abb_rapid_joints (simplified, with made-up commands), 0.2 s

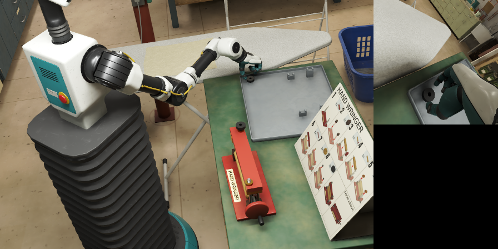R joints 38 1 60 -13 -63 22, 645 -274 44, 0 0 -100, 94 -35 0, 25, tips 15 19 124, 15 74 125, 6 43 74, -10 41 66, -21 39 59. Torso joints 445. Base. Camera -768 -1180 1291, 55 51 -66, 59 -80 -14
MoveAbsJ [38.1,0.9,59.7,-12.8,-62.8,22.4], v10, fine, tool0;
g_MoveTo 24.8;
Set_thumb [14.9,19.0,124.0];
Set_index [15.4,74.4,125.0];
Set_middle [5.8,43.1,73.7];
Set_ring [-9.6,40.5,65.7];
Set_little [-20.9,39.3,59.4];
Set_torso [444.6];
Set_base [0.0,0.0,0.0];

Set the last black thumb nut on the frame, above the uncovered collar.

MoveAbsJ [38.2,0.9,59.0,-13.1,-62.3,22.5], v20, fine, tool0;
g_MoveTo 25.1;
Set_thumb [15.0,18.7,124.0];
Set_index [15.2,74.8,125.1];
Set_middle [5.7,43.5,73.4];
Set_ring [-9.7,40.4,65.4];
Set_little [-21.5,39.1,59.0];
Set_base [0.1,0.0,0.0];
